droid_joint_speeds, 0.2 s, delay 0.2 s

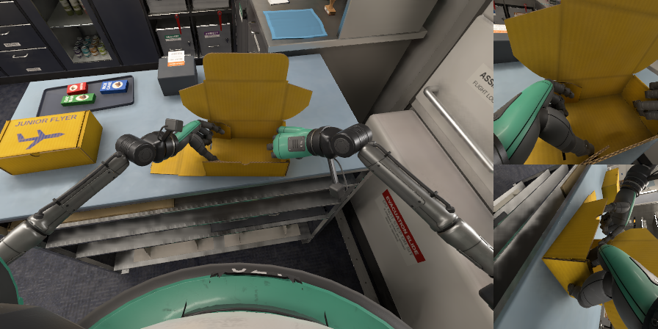R joints 18 35 -40 104 53 -48 -72, 465 -70 34, 58 2 -81, -8 100 -4, 4, tips 14 37 123, 23 56 124, 5 55 123, -10 43 54, -22 42 51. L joints 5 41 -28 105 51 -32 43, 458 106 47, 4 -71 -70, -100 -6 0, 62, tips 14 5 124, 15 -100 125, 7 -44 74, -10 -40 65, -22 -39 58. Torso joints 363. Base. Head 4 56. Camera 78 5 557, 54 4 -84, 7 -100 0

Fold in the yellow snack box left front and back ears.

[0.00, -0.01, 0.00, 0.01, -0.02, -0.01, 0.02, 1.00, 0.000, 0.000, 0.000, 0.000, 0.000, 0.000, 0.000, 0.000, 0.000, 0.000, 0.000, 0.000, 0.000, 0.000, 0.000, -0.06, 0.33, 0.06, 0.00, 0.47, 0.17, -0.24, 0.23, 0.000, 0.000, 0.000, 0.002, 0.005, 0.005, 0.000, 0.000, 0.000, 0.000, 0.000, 0.000, 0.000, 0.000, 0.000, 0.000, 0.000, 0.000, 0.00, 0.00, 0.00]
